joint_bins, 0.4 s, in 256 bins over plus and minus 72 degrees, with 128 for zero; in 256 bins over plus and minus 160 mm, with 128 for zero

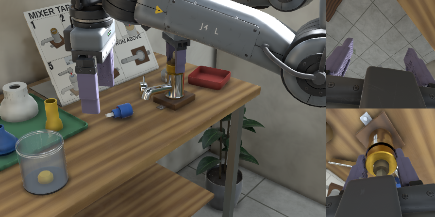R joints 0 -7 26 88 50 -82 75, 339 -412 971, 0 0 -100, -49 87 0, 52. L joints 4 -2 -18 105 -3 -110 20, 426 114 1134, 0 0 -100, 0 -100 0, 94. Torso joints 744. Base. Camera 238 740 1453, 11 -87 -48, -99 -12 0

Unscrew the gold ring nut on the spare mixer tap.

121 130 129 133 89 125 83 104 128 128 128 128 128 128 128 255 128 128 128 128
